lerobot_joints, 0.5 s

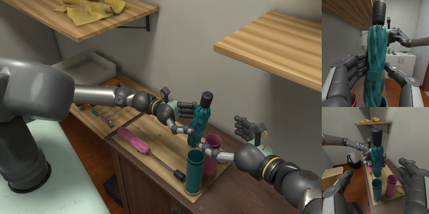R joints 60 59 -46 120 -40 28 166, 489 -42 393, 7 97 -23, 100 -6 3, 110, tips 0 -65 145, 23 63 147, 0 63 147, -23 63 147. L joints 35 66 -48 122 -5 28 155, 502 70 340, 24 -96 13, -97 -25 -6, 40, tips 0 29 144, 23 -28 146, 0 -28 146, -23 -27 146. Torso joints 728. Base. Camera 94 -343 901, 42 63 -65, 82 -57 -2
{"right_j1.pos": 60.2, "right_j2.pos": 59.4, "right_j3.pos": -45.5, "right_j4.pos": 120.3, "right_j5.pos": -40.2, "right_j6.pos": 28.0, "right_j7.pos": 166.0, "right_grip.pos": 87, "right_thumb_x.pos": 0.0, "right_thumb_y.pos": -64.6, "right_thumb_z.pos": 145.1, "right_index_x.pos": 23.0, "right_index_y.pos": 62.5, "right_index_z.pos": 146.9, "right_middle_x.pos": 0.0, "right_middle_y.pos": 62.9, "right_middle_z.pos": 146.6, "right_ring_x.pos": -23.0, "right_ring_y.pos": 62.9, "right_ring_z.pos": 146.9, "left_j1.pos": 35.0, "left_j2.pos": 65.7, "left_j3.pos": -48.3, "left_j4.pos": 121.7, "left_j5.pos": -5.4, "left_j6.pos": 27.9, "left_j7.pos": 154.7, "left_grip.pos": 32, "left_thumb_x.pos": 0.0, "left_thumb_y.pos": 29.0, "left_thumb_z.pos": 143.8, "left_index_x.pos": 23.0, "left_index_y.pos": -28.0, "left_index_z.pos": 146.1, "left_middle_x.pos": 0.0, "left_middle_y.pos": -28.4, "left_middle_z.pos": 146.3, "left_ring_x.pos": -23.0, "left_ring_y.pos": -27.4, "left_ring_z.pos": 146.1, "t1.pos": 728.4, "forward.pos": 0.0, "left.pos": 0.0, "turn_left.pos": 0.0}

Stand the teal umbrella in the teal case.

{"right_j1.pos": 60.2, "right_j2.pos": 59.5, "right_j3.pos": -45.5, "right_j4.pos": 120.3, "right_j5.pos": -40.2, "right_j6.pos": 28.1, "right_j7.pos": 166.0, "right_grip.pos": 88, "right_thumb_x.pos": 0.0, "right_thumb_y.pos": -65.1, "right_thumb_z.pos": 145.0, "right_index_x.pos": 23.0, "right_index_y.pos": 63.4, "right_index_z.pos": 146.7, "right_middle_x.pos": 0.0, "right_middle_y.pos": 63.2, "right_middle_z.pos": 146.5, "right_ring_x.pos": -23.0, "right_ring_y.pos": 63.2, "right_ring_z.pos": 146.9, "left_j1.pos": 29.5, "left_j2.pos": 60.7, "left_j3.pos": -48.5, "left_j4.pos": 120.2, "left_j5.pos": 1.5, "left_j6.pos": 31.9, "left_j7.pos": 154.9, "left_grip.pos": 20, "left_thumb_x.pos": 0.0, "left_thumb_y.pos": -2.9, "left_thumb_z.pos": 130.9, "left_index_x.pos": 23.0, "left_index_y.pos": -9.6, "left_index_z.pos": 140.9, "left_middle_x.pos": 0.0, "left_middle_y.pos": -8.9, "left_middle_z.pos": 141.0, "left_ring_x.pos": -23.0, "left_ring_y.pos": -9.8, "left_ring_z.pos": 141.8, "t1.pos": 728.5, "forward.pos": 0.1, "left.pos": 0.0, "turn_left.pos": 0.0}
